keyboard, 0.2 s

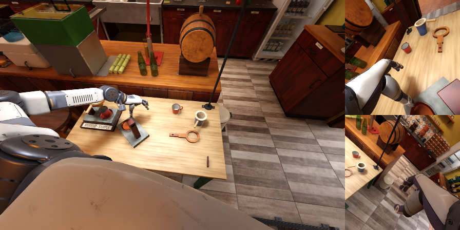R 503 251 232, 0 100 0, -3 0 100, 46, tips 15 16 124, 24 77 125, 7 77 125, -10 40 66, -22 40 59. L -204 629 474, 3 100 -5, -80 0 -59, 95, tips 15 8 124, 24 -102 126, 6 -102 125, -10 -40 65, -21 -39 59. Base. Camera 1559, 0 82 58, 100 0 0

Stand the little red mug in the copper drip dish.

L> d47 r1 w20 q7 j1 ring 0 0 1
